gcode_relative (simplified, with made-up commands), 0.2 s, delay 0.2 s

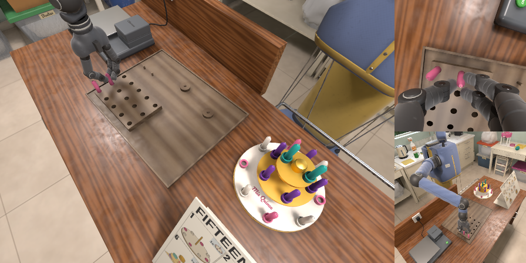R 899 -450 80, 0 0 -100, -94 -35 0, 6, tips 0 -16 177, 15 14 179, -15 11 178. Camera 898 178 594, -26 -43 -86, -85 52 0

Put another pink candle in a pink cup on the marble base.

G91 G1 X-1.0 Y-0.4 Z1.9 A0.0 B0.0 C0.0 S0.0
M100 (thumb) 0.0 4.7 -0.8
M100 (index) 0.0 -3.0 -0.9
M100 (middle) 0.0 -2.6 -1.2
